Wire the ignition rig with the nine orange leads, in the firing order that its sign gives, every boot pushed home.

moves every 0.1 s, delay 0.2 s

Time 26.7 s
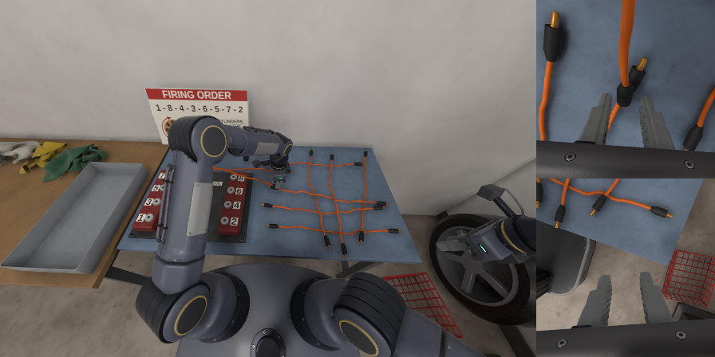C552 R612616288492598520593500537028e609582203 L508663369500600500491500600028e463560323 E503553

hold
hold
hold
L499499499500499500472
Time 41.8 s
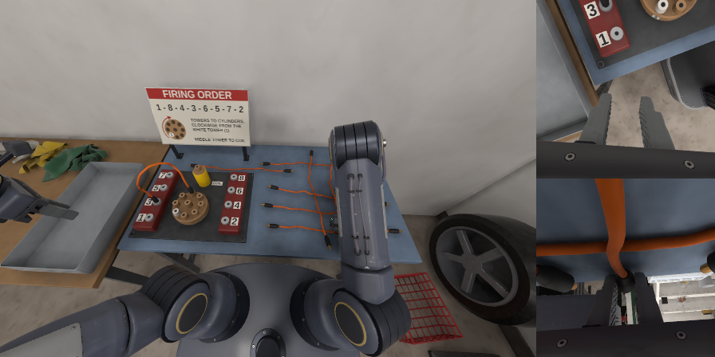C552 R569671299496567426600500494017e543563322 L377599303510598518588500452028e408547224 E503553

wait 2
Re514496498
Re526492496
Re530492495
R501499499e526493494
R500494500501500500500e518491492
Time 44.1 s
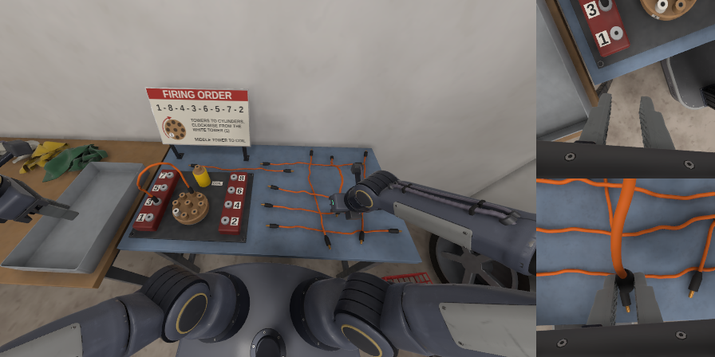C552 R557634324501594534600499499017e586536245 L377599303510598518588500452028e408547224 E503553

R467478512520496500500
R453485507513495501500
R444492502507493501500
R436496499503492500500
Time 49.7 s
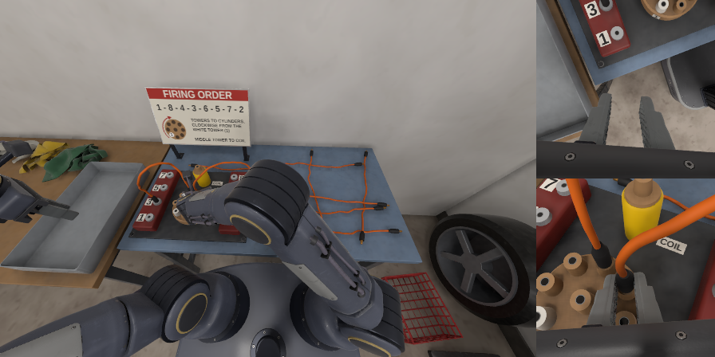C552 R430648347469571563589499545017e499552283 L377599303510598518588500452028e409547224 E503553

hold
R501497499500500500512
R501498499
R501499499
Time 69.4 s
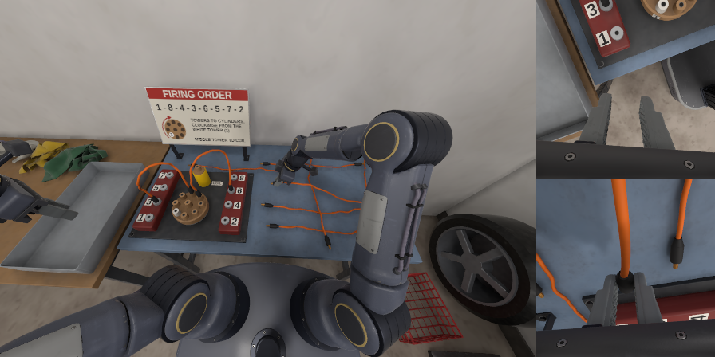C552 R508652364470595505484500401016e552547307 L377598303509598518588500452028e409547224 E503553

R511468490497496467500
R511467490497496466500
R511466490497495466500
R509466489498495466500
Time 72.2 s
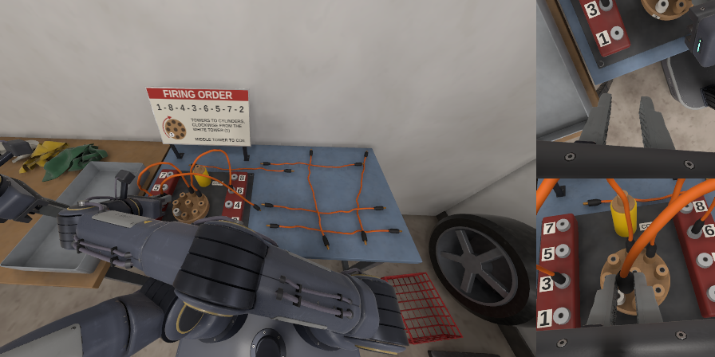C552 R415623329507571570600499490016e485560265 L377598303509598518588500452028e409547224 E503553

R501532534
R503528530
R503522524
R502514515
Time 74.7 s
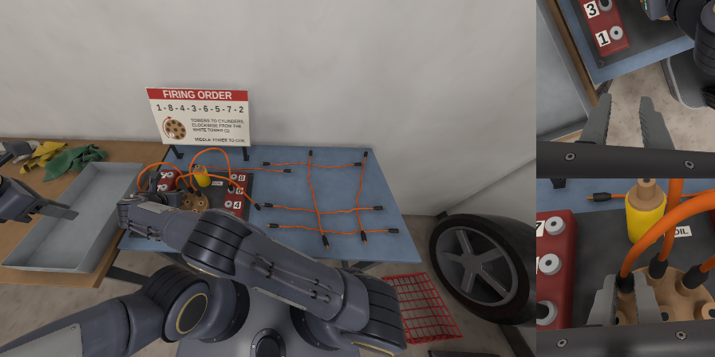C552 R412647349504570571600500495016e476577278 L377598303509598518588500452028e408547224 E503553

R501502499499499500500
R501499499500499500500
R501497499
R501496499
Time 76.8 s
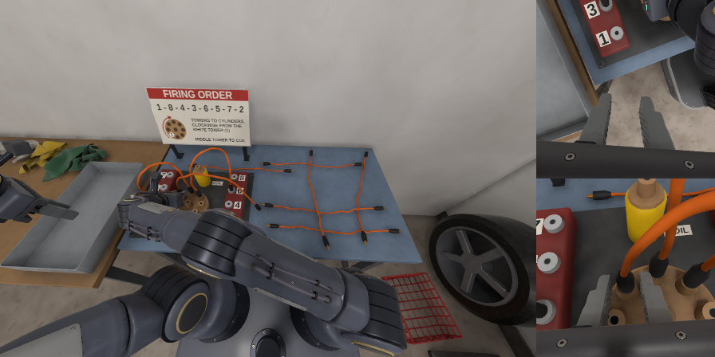C552 R413647348504570571600500495028e477576277 L377598303510598518588500452028e409547224 E503553

R500476480
R500469475
R500466471
R500463470
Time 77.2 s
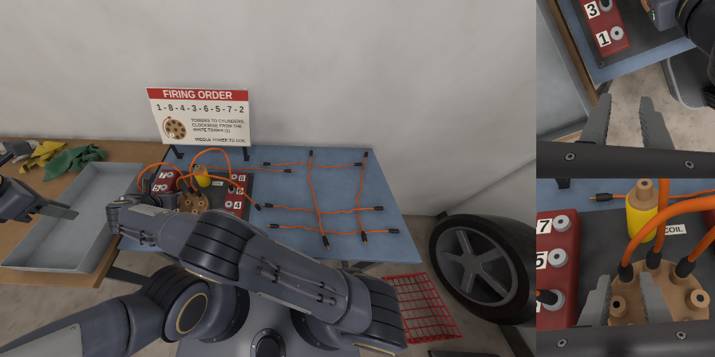C552 R413640342503570571600500495028e479571275 L377599303510598518588500452028e409547224 E503553

R500462472499499500500
R501456476498497499500
R503452482497495498500
R505446489496493496500
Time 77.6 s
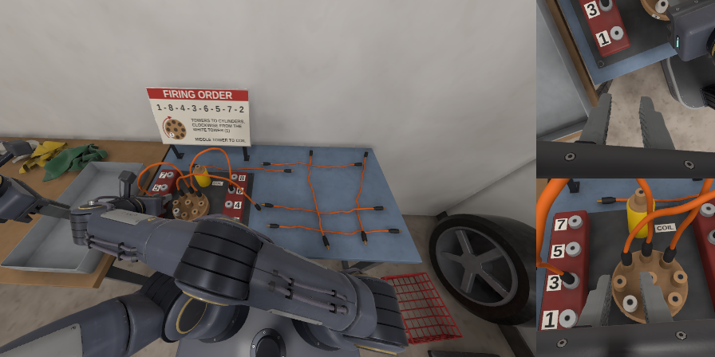C552 R412624330502571570600500496028e483563268 L377599303510598518588500452028e409547224 E503553

R508444495494490495500
R517450501493488495500
R528458504493487495500
R542474508494487495500
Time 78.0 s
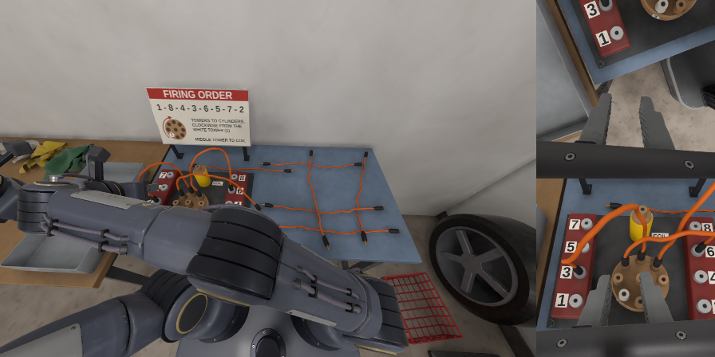C552 R414602326498576565599495509028e490554267 L377599303510598518588500452028e409547224 E503553

R552486510494487496500
R560495512493487496500
R564498513493486496500
R565500513494486496500
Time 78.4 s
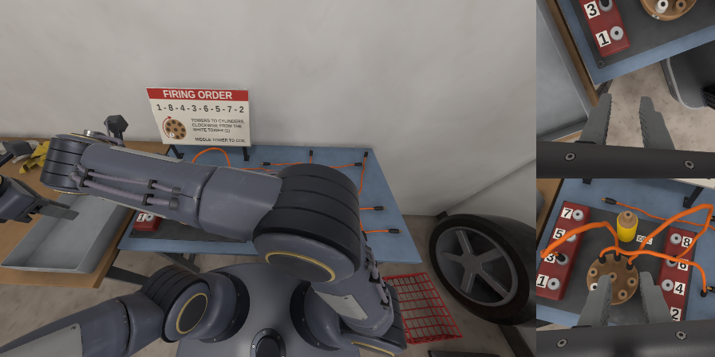C552 R432593330491582557595490528028e508541271 L377599303510598518588500452028e409547224 E503553

R567500513494486496500
R565501512494486497500
R565501513495486497500
R565503513495485497500
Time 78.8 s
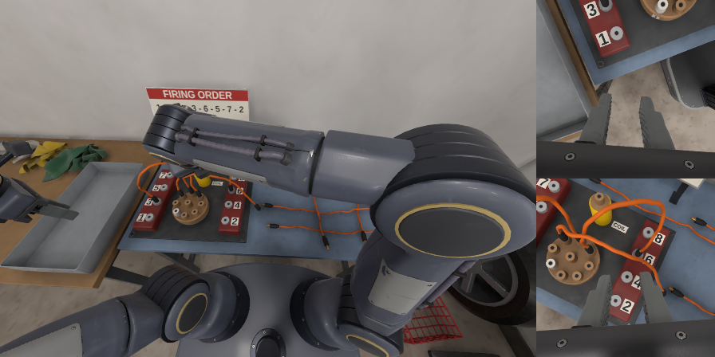C552 R458593335485587548587489548028e535532274 L377599303510598518588500452028e409547224 E503553

R560506511495485497500
R549517509495485498500
R538529506495485498500
R525545503496484499500
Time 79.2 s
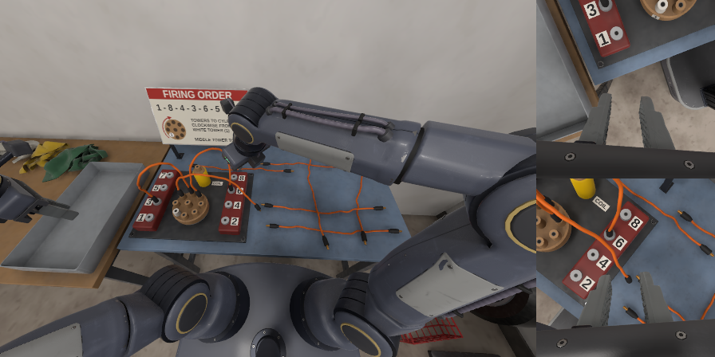C552 R483595340479590537575490566028e556530273 L377599303510598518588500452028e408547224 E503553

R514556501496484499500
R507564499496484500500
R503565498496485500500
R503566498497485500500
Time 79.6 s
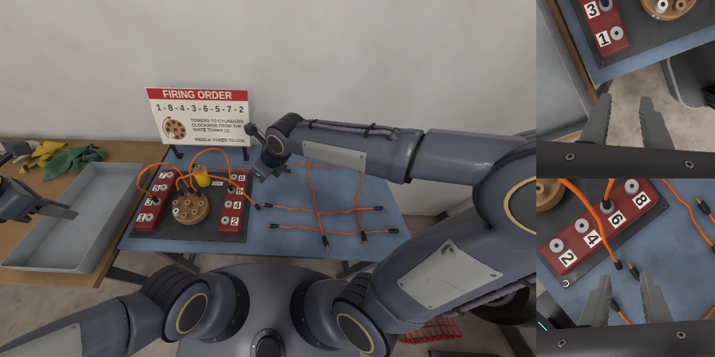C552 R492615342473593526558494582028e562532276 L377599303510598518588500452028e408547224 E503553

R502564498497486501500
R501558498498488501500
R500548499498490501500
R499532500499494501500
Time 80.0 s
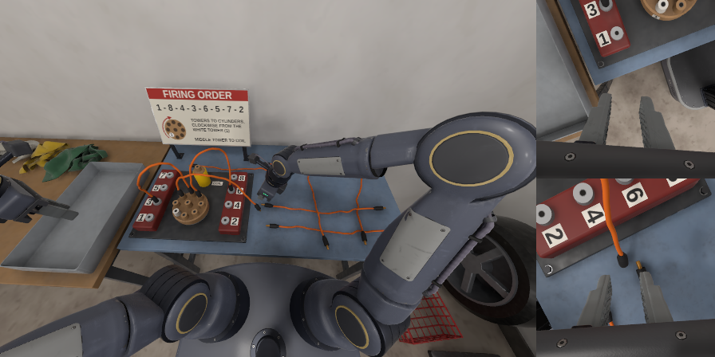C552 R493642341468593515539499592028e559537291 L377599303510598518588500452028e409547224 E503553

R499520500500497501500
R500508499
hold
R501499499500500500500
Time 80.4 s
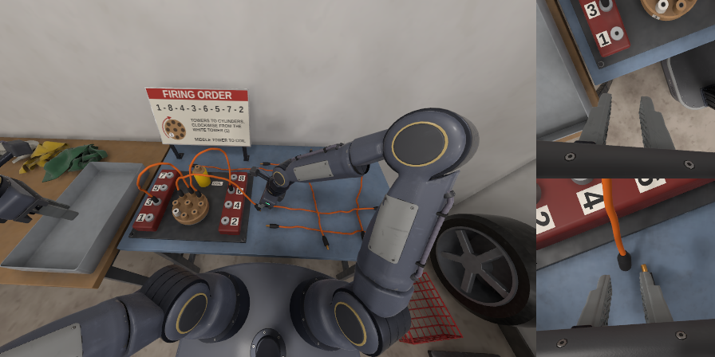C552 R492654341466593512532500595028e557543302 L377599303510598518588500452028e409547223 E503553

hold
R500501500
R498509500
R496517500500500499500
R493525501
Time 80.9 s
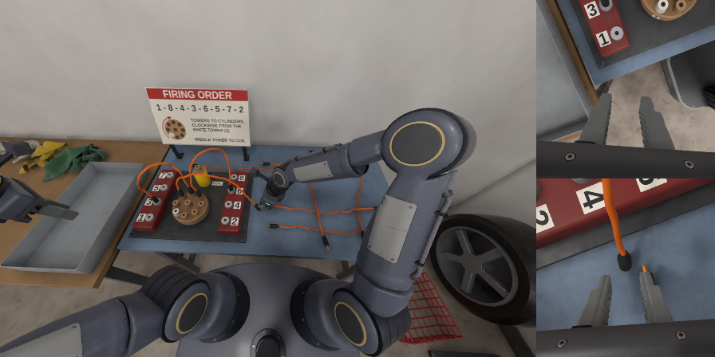C552 R492655341466593512532500595028e557544303 L377599303510598518588500452028e409547224 E503553

R490528503
R491522503
R493513502500500500500
hold
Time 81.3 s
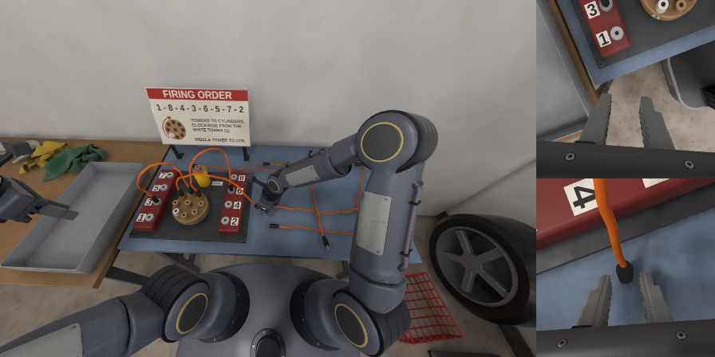C552 R489665342467594511532500595028e550548309 L377599303510598518588500452028e409547224 E503553

R500501499
R501499499500500500500
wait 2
R501499499500500500472
hold
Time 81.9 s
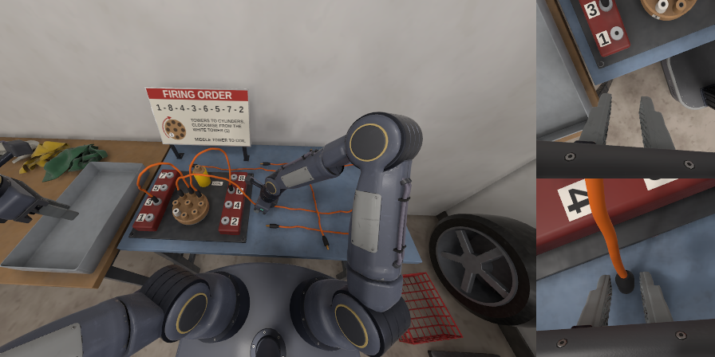C552 R487668343467594511532500595028e547550311 L377599303510598518588500452028e409547224 E503553

hold
hold
hold
hold
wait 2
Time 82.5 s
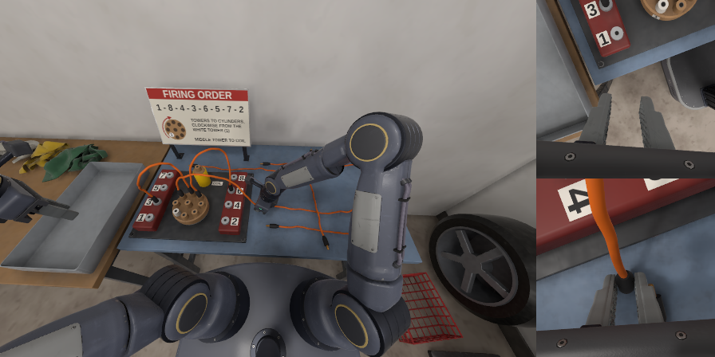C552 R487668343467594511532500595017e547550311 L377599303510598518588500452028e409547224 E503553

R501494499
R500487498501500502500
R499476495502500506500
R498465491503500511500
R496455486505499516500
R495450482506499520500
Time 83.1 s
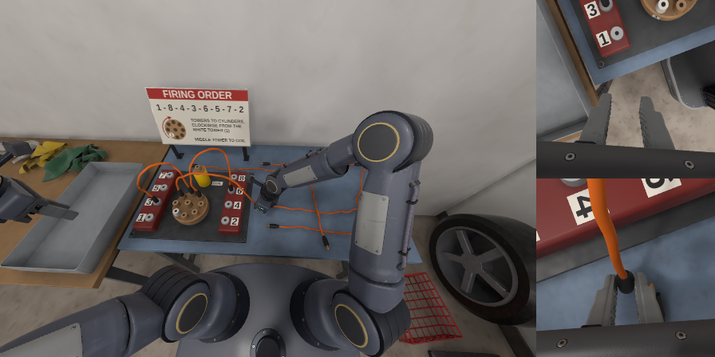C552 R487663342464592512532500595017e551548308 L377599303510598518588500452028e409547223 E503553

R495461482506499520500
R495478486505500518500
R490497493504500512500
R485510499502500507500
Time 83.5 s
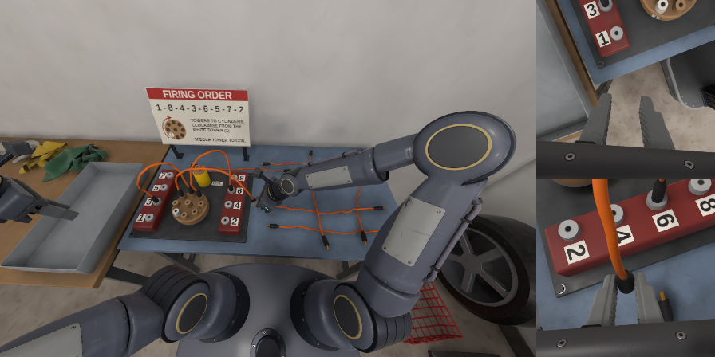C552 R485645336443580519531500595017e569544300 L377599303510598518588500452028e408547224 E503553

R476516504
R468514509
R462508511
R462503512
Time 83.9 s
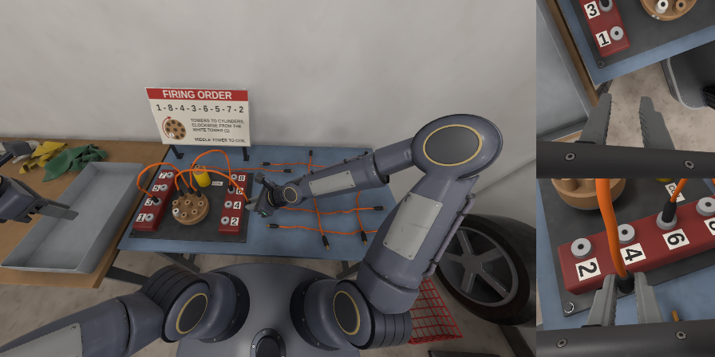C552 R478647335433571521531501595017e570549306 L377599303510598518588500452028e408547224 E503553

R466501510
R473500508
R483499505
R491499503
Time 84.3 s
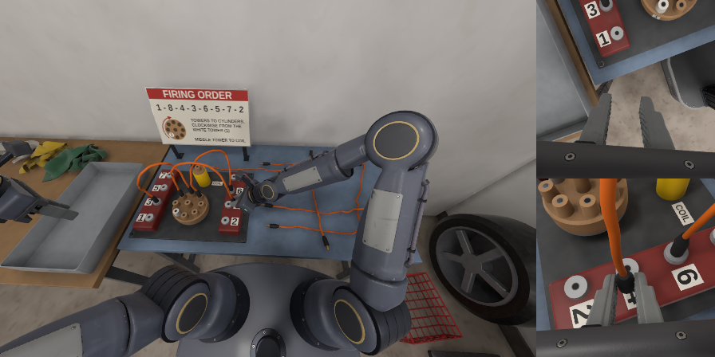C552 R463649340434572521531501595017e554551311 L377599303509598518588500452028e409547224 E503553

R497499501
hold
R501499499
hold
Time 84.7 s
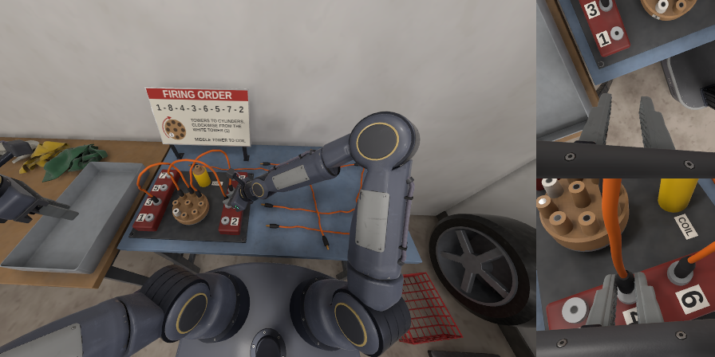C552 R458650342434572521531501595017e549551312 L377599303510598518588500452028e409547224 E503553

hold
R501502499501499501500
R501504500
R501506500
R500507499
R500509499
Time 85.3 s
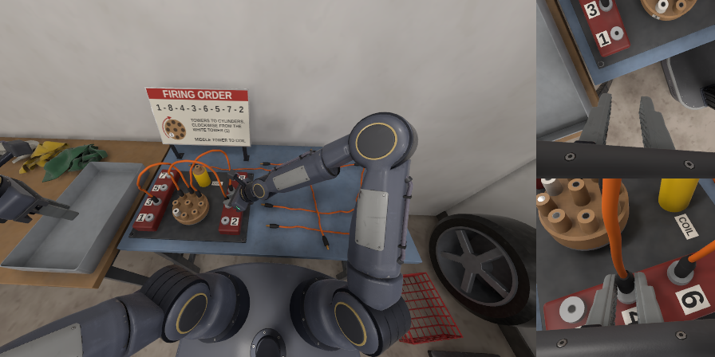C552 R458651342433571521530500595017e549552314 L377599303510598518588500452028e409547224 E503553

R501510499500500499500
R500508499
hold
hold
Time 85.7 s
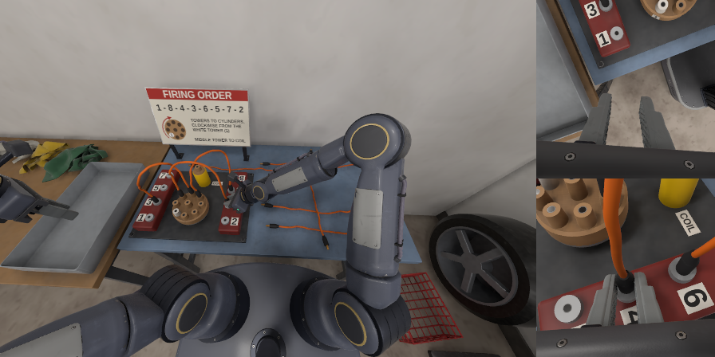C552 R458654342433571522530500595017e548554315 L377599303510598518588500452028e408547224 E503553

R500507499
R500511499499500499500
R500515499499500498500
R500517499
hold
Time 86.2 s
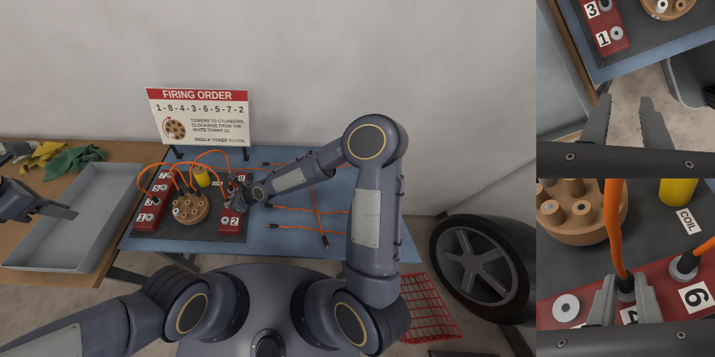C552 R458655342433571522531499595017e547555316 L377599303509598518588500452028e408547224 E503553

hold
R501507499499500499500
R501502499499500500500
R501499499500500500500
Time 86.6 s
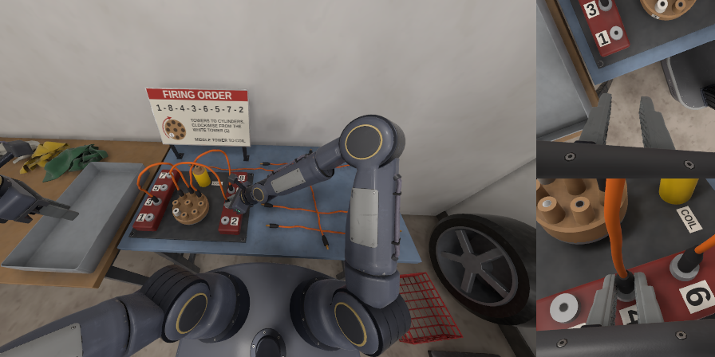C552 R457656343433571522531499595017e547555317 L377599303509598518588500452028e408547224 E503553

R501497499
R501496499500500501500
hold
hold
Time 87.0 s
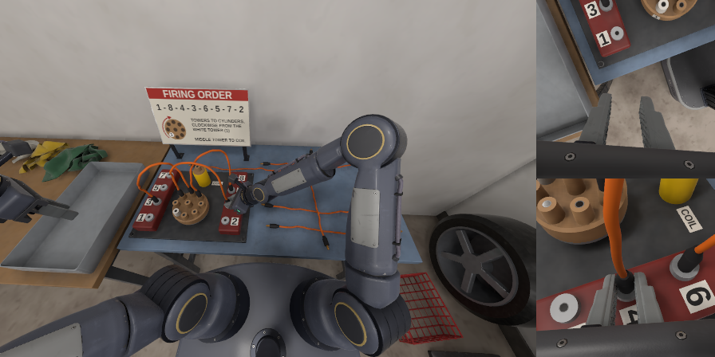C552 R458656342433571522531500595017e547555316 L377599303510598518588500452028e409547223 E503553

hold
R501497499501500500511
R501498499
R501499499
hold
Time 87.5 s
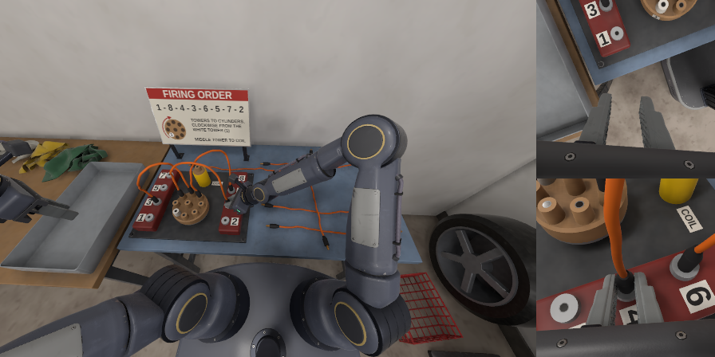C552 R458656342433571522531500595017e548555316 L377599303510598518588500452028e409547223 E503553

hold
hold
hold
hold
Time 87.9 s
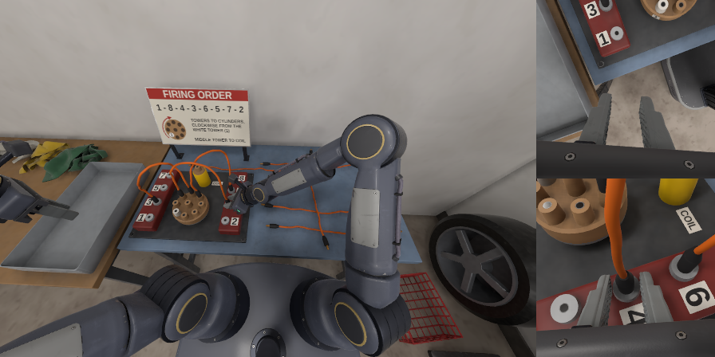C552 R458655342433571522531499595028e547555316 L377599303510598518588500452028e409547224 E503553

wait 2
R504495498
R508490496
R515482495
R520476493
R525469491
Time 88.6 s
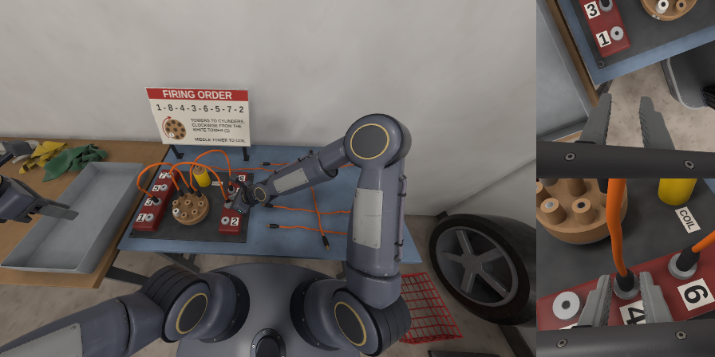C552 R459654341433571522531500595028e549554315 L377599303510598518588500452028e409547223 E503553

R528466490
R530464490
R531464490
R532464489498500500500
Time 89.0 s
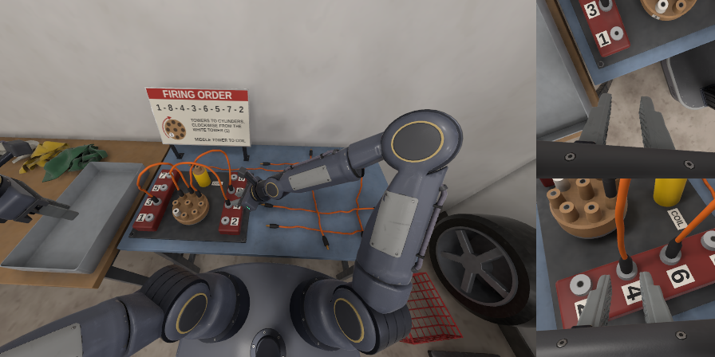C552 R469642338433571522531499595028e562547306 L377599303510598518588500452028e409547224 E503553

R532469489496500499500
R534479490490502497500
R537490490484504495500
R540505489476507493500
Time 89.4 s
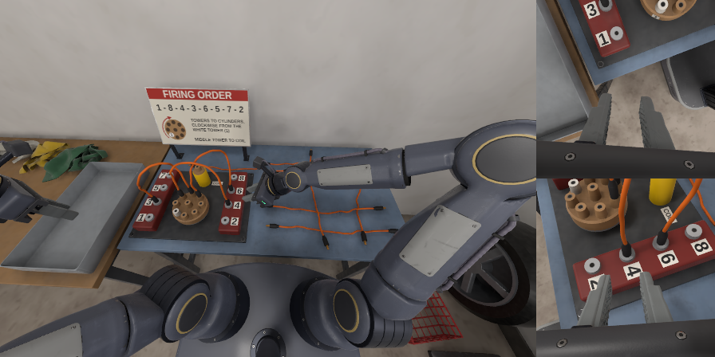C552 R481628334433572521531501595028e578542292 L377599303510598518588500452028e408547224 E503553

R543515488470510489500
R545522488467512486500
R547524488466513483500
R549526487467514480500
